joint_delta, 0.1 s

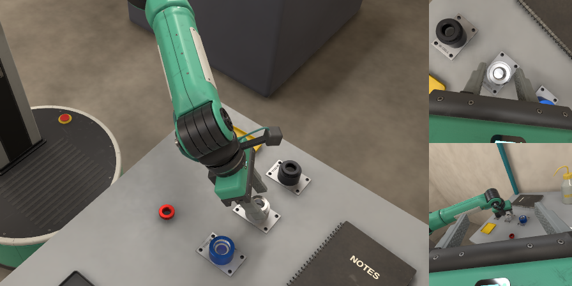R joints 18 40 17 123 -95 60 -5, 569 -324 318, 74 67 -7, 64 -73 -22, 110. L joints 80 -11 -82 27 -132 76 74, 850 -1 47, 43 27 -86, 52 -86 -1, 48. Torso joints 623. Camera 1087 -478 845, -37 51 -77, 78 62 4

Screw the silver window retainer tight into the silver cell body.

L498512499522501497489500
